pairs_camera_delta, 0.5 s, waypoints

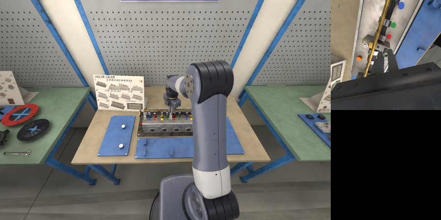R 39 4 783, 0 68 74, 62 58 -53, 12. Base. Head 0 48. Camera 778, 0 -67 -74

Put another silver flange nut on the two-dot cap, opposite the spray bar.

position x=+0 y=+8 z=+9 grip=-12 | head pan=-0.1 tilt=-0.1
